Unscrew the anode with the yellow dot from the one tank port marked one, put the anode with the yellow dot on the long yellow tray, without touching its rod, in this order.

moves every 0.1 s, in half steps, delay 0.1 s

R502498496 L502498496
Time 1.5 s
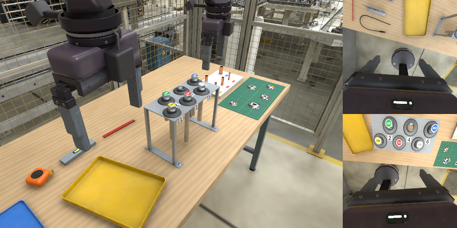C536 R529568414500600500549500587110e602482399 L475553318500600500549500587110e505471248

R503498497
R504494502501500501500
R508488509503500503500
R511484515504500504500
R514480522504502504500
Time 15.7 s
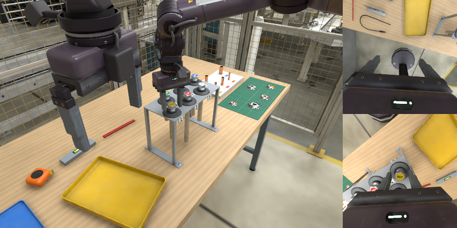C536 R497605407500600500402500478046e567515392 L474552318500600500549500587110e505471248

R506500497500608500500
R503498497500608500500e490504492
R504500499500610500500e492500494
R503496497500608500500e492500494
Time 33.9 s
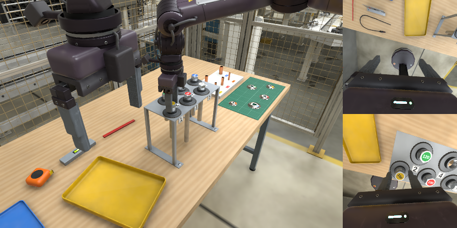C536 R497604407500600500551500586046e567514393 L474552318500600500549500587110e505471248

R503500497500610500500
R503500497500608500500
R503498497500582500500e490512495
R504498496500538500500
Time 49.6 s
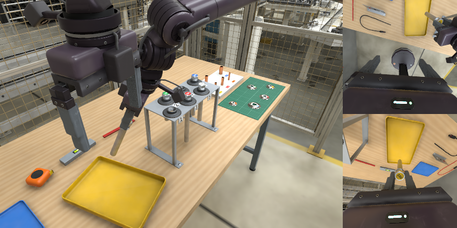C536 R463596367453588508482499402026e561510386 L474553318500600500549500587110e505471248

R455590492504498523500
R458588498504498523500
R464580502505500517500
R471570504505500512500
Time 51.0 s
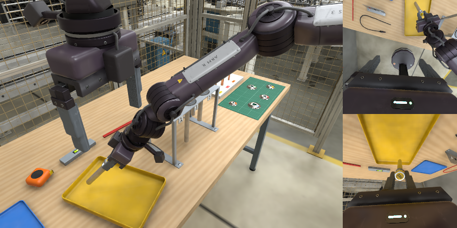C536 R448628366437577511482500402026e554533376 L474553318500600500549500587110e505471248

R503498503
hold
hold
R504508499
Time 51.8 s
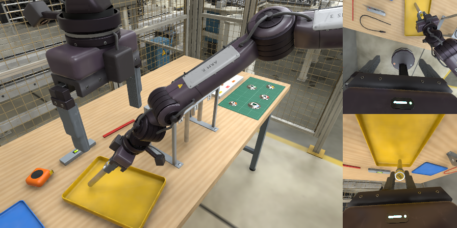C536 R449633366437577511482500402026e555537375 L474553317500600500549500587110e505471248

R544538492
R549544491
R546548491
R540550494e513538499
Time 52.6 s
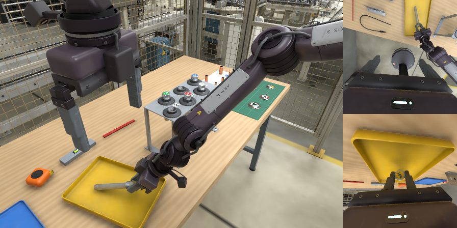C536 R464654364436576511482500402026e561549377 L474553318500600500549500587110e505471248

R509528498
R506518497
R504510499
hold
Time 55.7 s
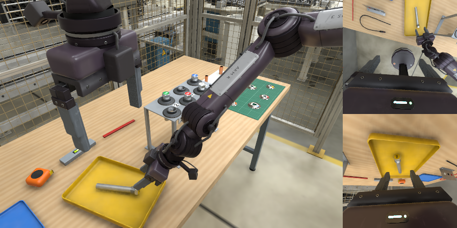C536 R472637362436576511482499402056e567535390 L474552318500600500549500587110e505471248

R506478497
hold
R501498499
hold
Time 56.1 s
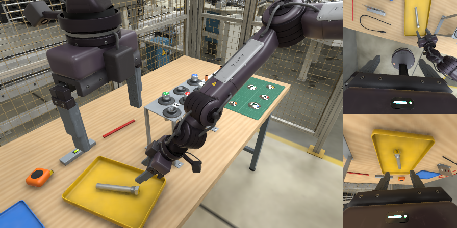C536 R473633362437577511482500402056e567534391 L474553318500600500549500587110e505471248

hold
hold
hold
hold
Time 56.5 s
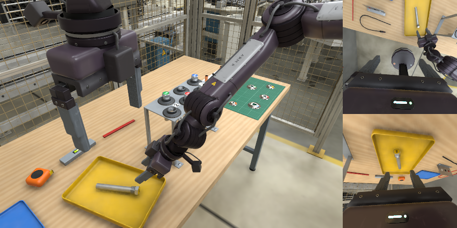C536 R473633362437577511482499402056e567534391 L474553318500600500549500587110e505471248

hold
hold
hold
hold
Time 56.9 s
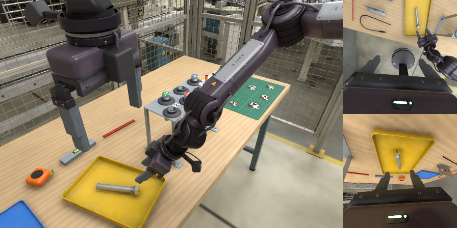C536 R473633362437577511482499402056e567534391 L474553318500600500549500587110e505471248

done
